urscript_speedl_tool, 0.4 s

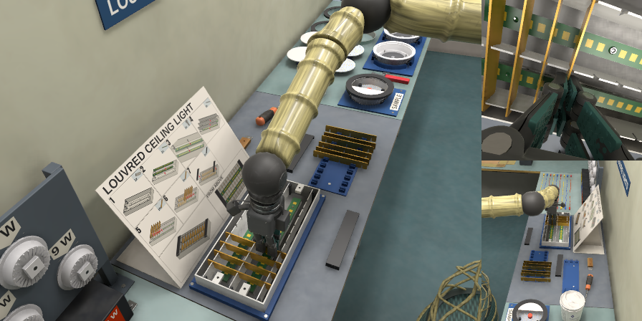R 2 767 566, -1 100 0, 46 0 89, 1. Camera 812, -5 66 75, 100 8 0

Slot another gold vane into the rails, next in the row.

speedl(in_tool([0.002, 0.001, -0.028, 0.00, 0.00, 0.00]), a=5)
rq_move(218)
